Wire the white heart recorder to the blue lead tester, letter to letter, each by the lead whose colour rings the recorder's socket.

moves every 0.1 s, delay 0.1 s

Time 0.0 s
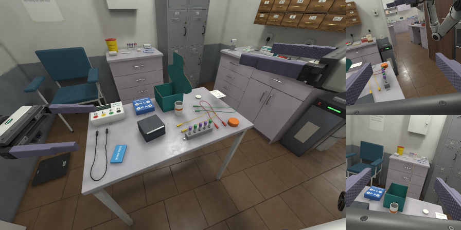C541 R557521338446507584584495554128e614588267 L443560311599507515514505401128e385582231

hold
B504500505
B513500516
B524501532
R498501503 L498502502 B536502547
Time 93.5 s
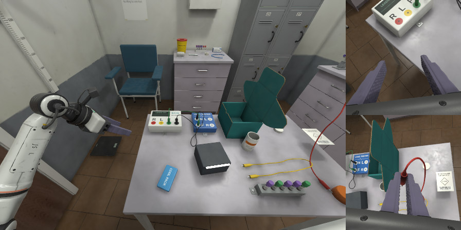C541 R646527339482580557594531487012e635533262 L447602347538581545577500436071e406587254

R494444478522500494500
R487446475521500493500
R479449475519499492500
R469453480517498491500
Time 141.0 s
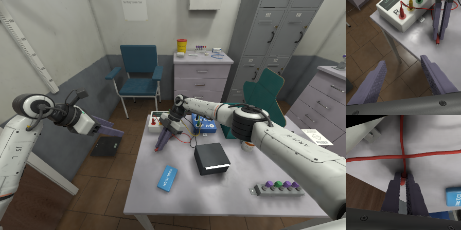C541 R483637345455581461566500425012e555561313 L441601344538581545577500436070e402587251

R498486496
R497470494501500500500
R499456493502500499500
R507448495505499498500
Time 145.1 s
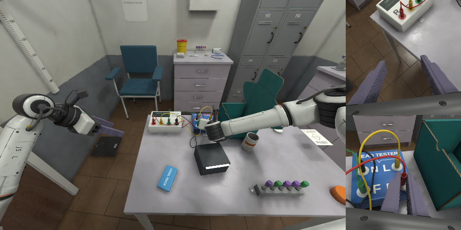C540 R558623379528558577594501466012e598543308 L441600344538581545577500436070e402587252

hold
hold
R501518497
R501514497
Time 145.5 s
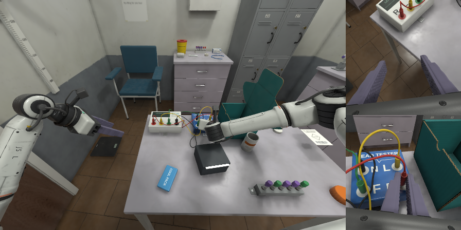C540 R559624379528557577594500466012e598543308 L441600344538581545577500436070e402587252

R501508498500500499500
R500503498506500497500
R500501499505500498500
hold
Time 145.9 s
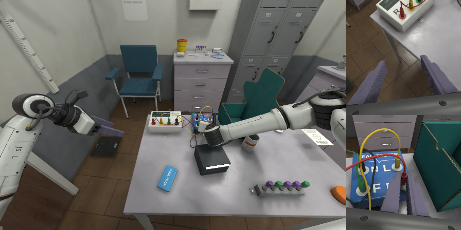C541 R558623378529552580594500466012e598544307 L441600344538581545577500436070e402587252

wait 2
R501501500
R501502499499500500500
R502504499
R501506499498500501500e498498501
R502509499497500501500
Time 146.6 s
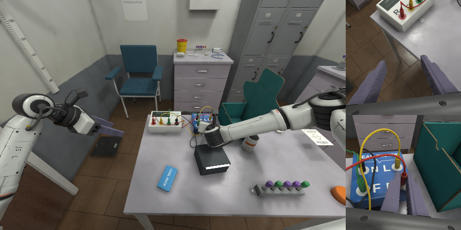C541 R558624378528552580594500466012e598545307 L441600344538581545577500436070e402587252

R501513499496500501500
R501517498
R501520498495500501500
R501519498495500501500
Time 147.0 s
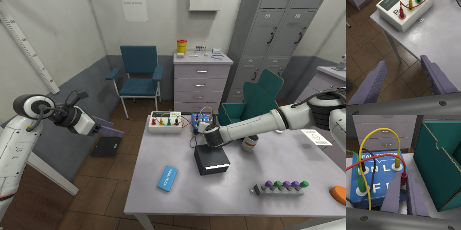C540 R558625379528553580594501466012e597545308 L441601344538581545577500436070e402587252

hold
R502517498
hold
R501516498
R501510498497500500500
R501505499498500500500
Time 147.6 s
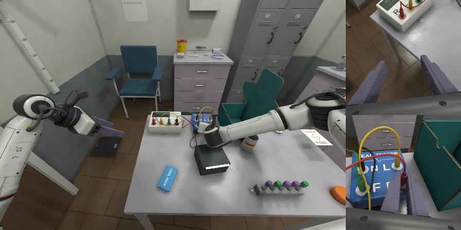C540 R558625379529552580594501466012e597545308 L441601344538581545577500436070e403587252

R501502499499500500500
R501500499499500500512
hold
hold
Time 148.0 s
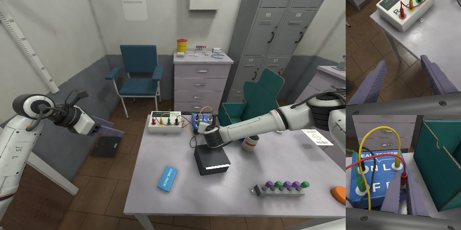C541 R558625378529552580594500466012e597545307 L441601344538581545577500436070e402587251

hold
hold
R500499500500500500500
hold
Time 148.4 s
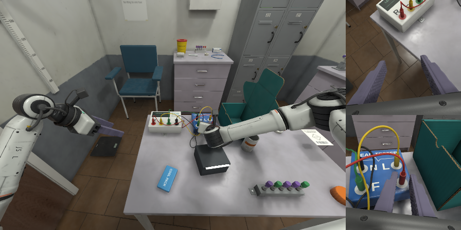C541 R559625378529553580594500466024e597545307 L441601344538581545577500436070e402587251

hold
R498494495499500500500
R495486488498500501500
R492474479496500501500e508483496 Le500500501
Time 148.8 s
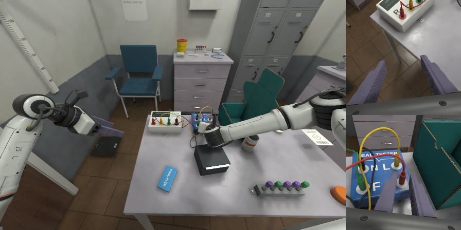C541 R558624377529553580594500466024e598544307 L441601344538581545577500436070e402587251

R490464472493500502540e511476494 Le500500501
R490458471490500503500e516474490
R491458475487500504540e514474489
R494468482488500504538e512479490
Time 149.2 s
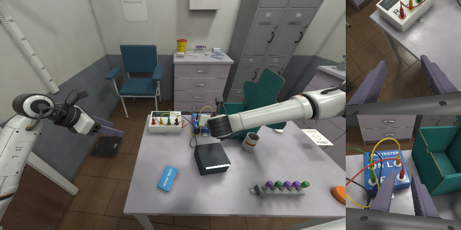C541 R554606364526564572594500467043e603534304 L441600344538581545577500436070e402586252

R496480488492500503500
R498491494496501502500
hold
hold
